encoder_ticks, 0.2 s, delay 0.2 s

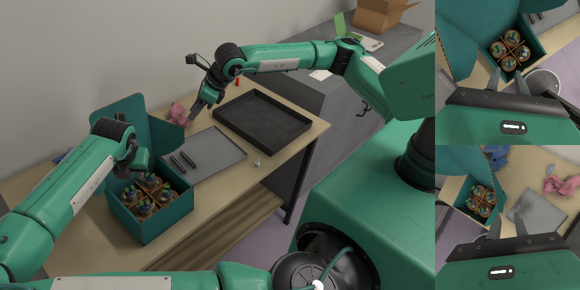R joints 90 32 -85 100 -101 69 30, 650 -36 308, 34 34 -88, 66 -75 -3, 29. L joints 99 55 -101 112 -92 65 14, 590 221 262, 26 -24 -94, -69 -72 -1, 33. Torso joints 697. Base. Camera 31 467 906, 52 -52 -68, -68 -74 4
3075,2408,1080,3190,897,2829,2386,29,3179,2675,893,3327,1001,2783,2208,33,697,0,0,2048

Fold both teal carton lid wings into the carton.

3074,2361,1077,3162,875,2827,2409,26,3175,2768,942,3257,1052,2749,2102,27,697,0,0,2048
